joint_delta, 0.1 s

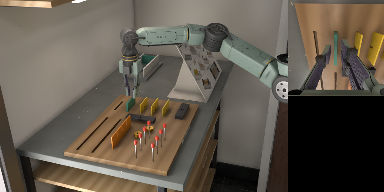R joints 33 113 -101 62 -65 91 121, 861 -25 84, 0 0 -100, -100 8 0, 22. Torso joints 617. Base. Camera 441 1262 690, 25 -87 -42, -97 -26 -3

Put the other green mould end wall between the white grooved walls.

R501499499502499498501500 B500500500
